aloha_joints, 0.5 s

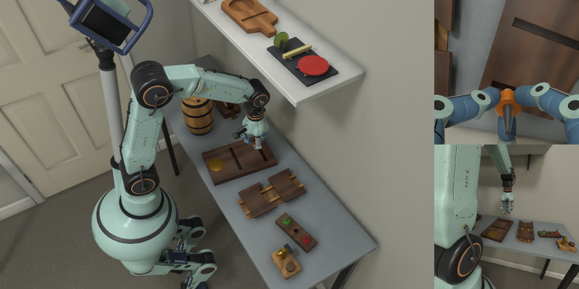R joints -4 3 110 -1 57 -77, 397 24 140, 1 -1 -100, 14 99 0, 18, tips 0 -15 145, 15 8 145, -17 10 146. Torso joints 197. Base. Camera 83 -769 1176, 13 62 -77, 95 -29 -7
[-0.064, 0.048, 1.913, -0.021, 0.992, -1.352, 0.13, 0.000, -0.015, 0.145, 0.015, 0.008, 0.145, -0.017, 0.010, 0.146, 0.197, 0.000, 0.000, 0.000]

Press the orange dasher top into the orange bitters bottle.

[-0.403, 0.093, 1.830, -0.080, 1.045, -0.991, 0.02, 0.000, 0.002, 0.137, -0.007, -0.003, 0.132, 0.005, -0.003, 0.132, 0.197, 0.000, 0.000, 0.000]
